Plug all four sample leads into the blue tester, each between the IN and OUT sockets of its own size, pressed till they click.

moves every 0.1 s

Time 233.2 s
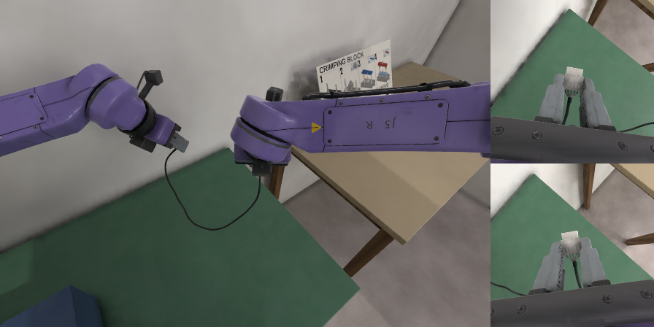C547 R508589336504585552600500491024e584527284 L460590351523586545590499457024e380546276

R501500503500518499500 L494500507500483501500
R500500502500513500500 L496499505500488501500
hold
hold
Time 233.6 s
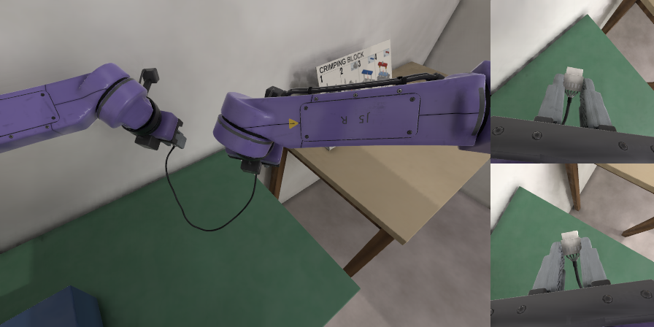C547 R508589337514585550596500473024e579525285 L458590353514586548596500472024e382543277

L500500500
L500500500500500500500
hold
B500500500
B494500501
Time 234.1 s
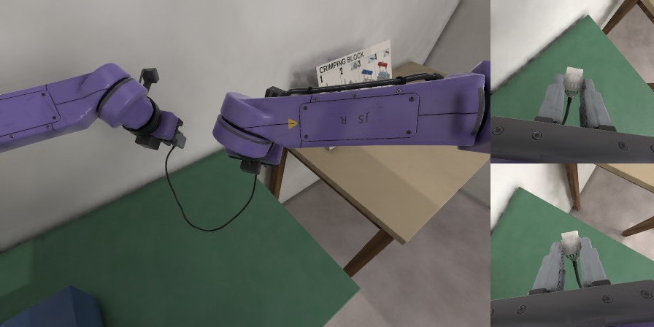C547 R508589337514585550596500473024e579525285 L458590353514586548596500473024e382543277

B483500503
B470500502
B458501496
L500497495 B447501495
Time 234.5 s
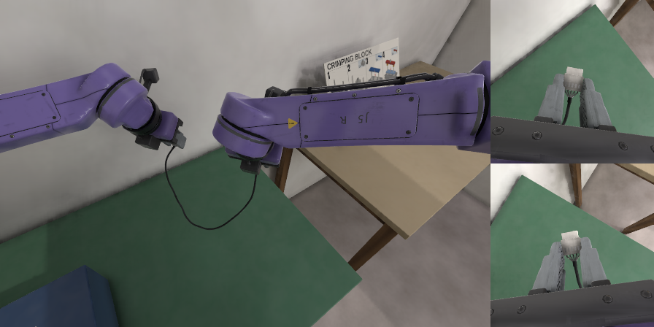C547 R508590337514586550596500473024e579525284 L458590353514587548596500473024e383543276

B439501499
B433502502
B430502503
R500499499 B429502505
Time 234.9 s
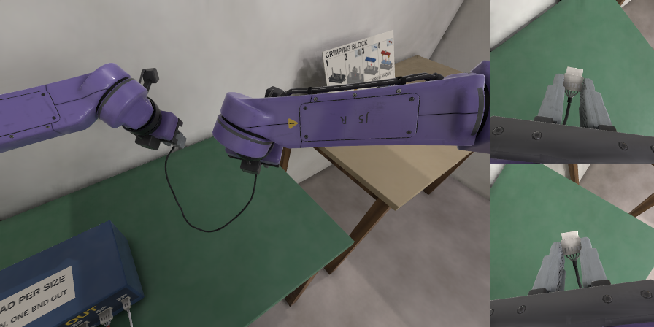C547 R508590337514585550596500473024e579525284 L458590353514586548596500473024e382543277

B432502508
B436502508
B444502509
B453502510
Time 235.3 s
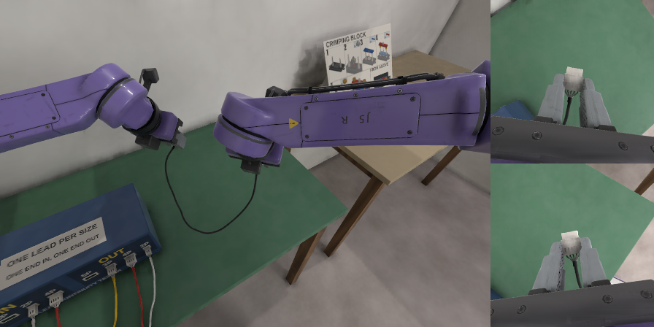C547 R508589338514585550596500473024e579525285 L458590353514586549596500473024e382543278

B464502509
B476502508
B489502506
B495502509
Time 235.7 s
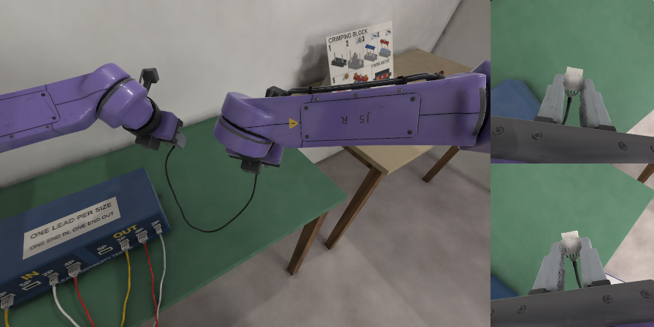C547 R508589338514585551596500473024e579525286 L458589353514586549596500473024e382543278

B493502518
R499501501 B487501531
L498498496 B481501545
B476500558
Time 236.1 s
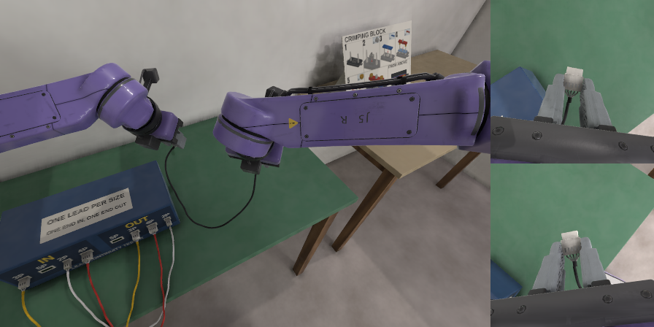C547 R508590337514586550596500473024e578525284 L458590353514587548596500473024e382543277

R498498498 B471500569
L499500500 B468499580
L499500500500499500500 B465498587
B463498593
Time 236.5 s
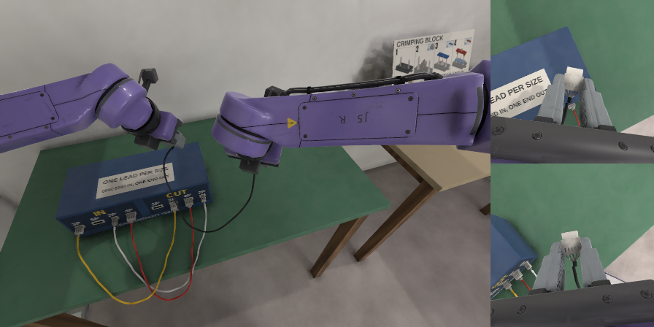C547 R508589337514586550596500473024e578525284 L457590353514587548596500473024e382543276

R499499498 L499499498 B462497593
B462497593
B463497591
B466497584
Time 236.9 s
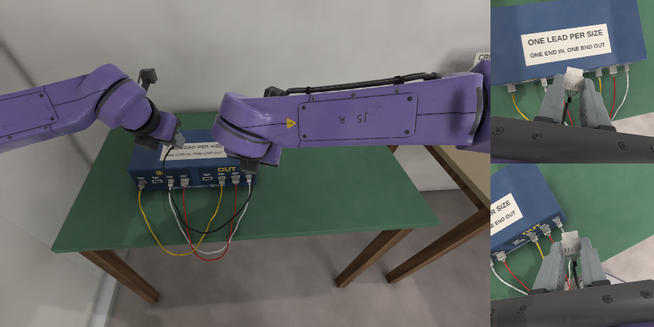C547 R508589337514585550596500473024e578525285 L457590353514586549596500474024e382544277

B469497577
B473498567
L502500501 B477498554
R502501501 B482499541
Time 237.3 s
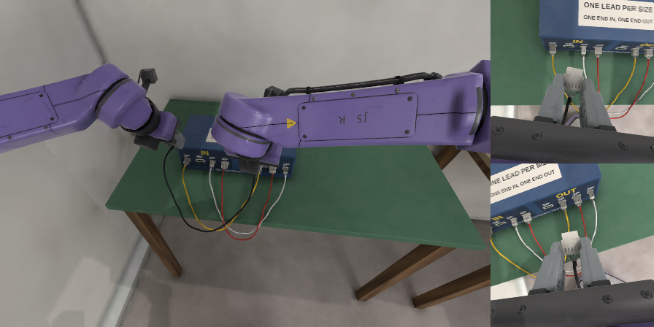C547 R508589337514585550596500473024e579525285 L458590353514586549596500474024e382544277

B488499527
R503501501 L502501501 B494499513
L503501502500501500500
hold
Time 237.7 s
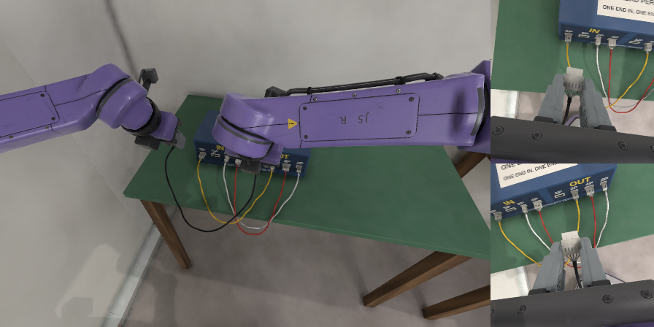C547 R508589337514585550596500473024e579525285 L458590353514586549596500473024e382543277

hold
hold
L499499499
hold
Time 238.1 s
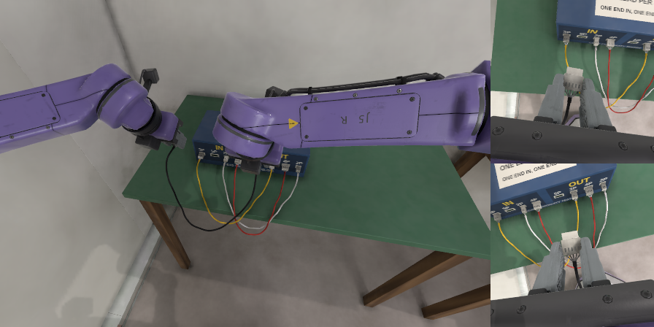C547 R508589337514585550596500473024e579525285 L458590353514586549596500473024e382543277

hold
hold
hold
hold
